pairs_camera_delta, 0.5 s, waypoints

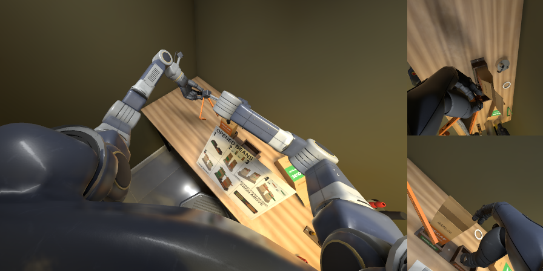R 143 -95 639, 7 43 90, 60 -74 30, 70, tips 15 4 124, 24 89 126, 7 89 125, -10 40 66, -21 39 59. L 1 -218 701, 93 37 4, 17 -35 -92, 8, tips 15 -38 125, 22 -62 128, 4 -61 128, -10 -40 66, -22 -39 59. Base. Head 17 61. Camera 1620, 0 -49 -87

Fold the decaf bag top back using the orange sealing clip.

R: position x=+21 y=+17 z=+43 rotation rx=-0.1 ry=+3.6 rz=+8.4 grip=-1 thumb thumb_x=+0 thumb_y=+0 thumb_z=+0 index index_x=+0 index_y=+0 index_z=+0 middle middle_x=+0 middle_y=+0 middle_z=+0 ring ring_x=+0 ring_y=+0 ring_z=-1 little little_x=+0 little_y=+0 little_z=+0 | L: position x=+3 y=-2 z=+1 rotation rx=+0.9 ry=-1.2 rz=-2.2 grip=-8 thumb thumb_x=+0 thumb_y=-14 thumb_z=-5 index index_x=-1 index_y=+5 index_z=-1 middle middle_x=+0 middle_y=+7 middle_z=-3 ring ring_x=+0 ring_y=+0 ring_z=+0 little little_x=+0 little_y=+0 little_z=+0 | base forward=+0 left=+0 turn_left=+0.0
